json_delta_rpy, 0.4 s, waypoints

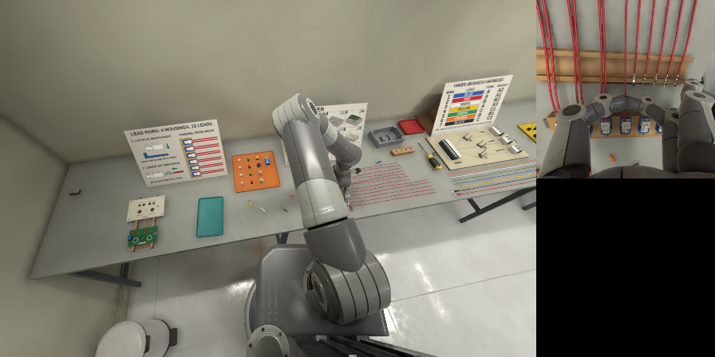R 527 -167 29, -7 -3 -100, -98 -19 8, 0, tips 0 -9 159, 30 103 174, 0 8 161, -30 94 177. Base. Camera 9 157 986, 53 0 -85, 1 -100 0

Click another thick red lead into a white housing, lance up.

{"arm": {"position": {"x": 0.1, "y": -2.2, "z": 0.9}, "rotation": {"roll": 0.0, "pitch": 0.1, "yaw": 0.0}, "thumb": {"thumb_x": 0.0, "thumb_y": 16.4, "thumb_z": -12.0}, "index": {"index_x": 0.0, "index_y": 5.2, "index_z": -3.5}, "middle": {"middle_x": 0.0, "middle_y": -27.1, "middle_z": -19.9}, "ring": {"ring_x": 0.0, "ring_y": 0.5, "ring_z": -0.3}}}
